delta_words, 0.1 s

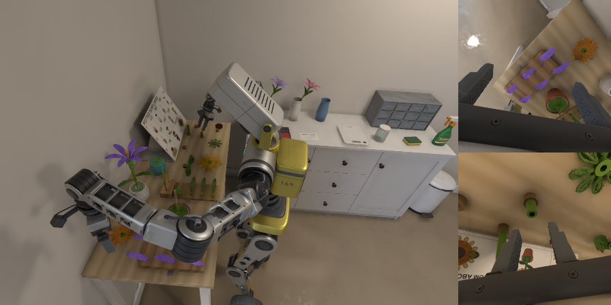R -139 953 1309, -32 91 -26, 64 0 -77, 38. L -331 681 402, 0 100 0, -45 0 89, 110. Base. Camera 1031, 3 66 75, 100 -4 0

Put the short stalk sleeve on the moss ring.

R down 4 away 1 tipaway 0 close 4 L right 0 B500500500
